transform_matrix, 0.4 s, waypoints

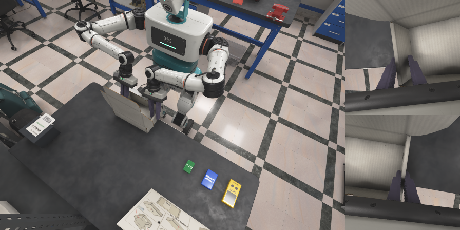R 421 -128 45, 34 0 -94, 1 -100 0, 9. L 420 90 47, 32 22 -92, 1 -97 -23, 31. Base. Camera 809 375 847, -48 -22 -85, -50 86 6
right matrix: 0.939 0.008 0.343 0.421 0.008 -1.000 0.001 -0.128 0.343 0.002 -0.939 0.045; gripper: 0.009
left matrix: 0.948 0.007 0.319 0.420 -0.065 -0.974 0.217 0.090 0.312 -0.226 -0.923 0.047; gripper: 0.031
base: 0.000 0.000 0.000

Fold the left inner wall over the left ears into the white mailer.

right matrix: 0.939 0.013 0.344 0.421 0.012 -1.000 0.004 -0.126 0.344 0.000 -0.939 0.045; gripper: 0.000
left matrix: 0.952 0.008 0.307 0.419 -0.065 -0.972 0.227 0.101 0.300 -0.236 -0.924 0.035; gripper: 0.017
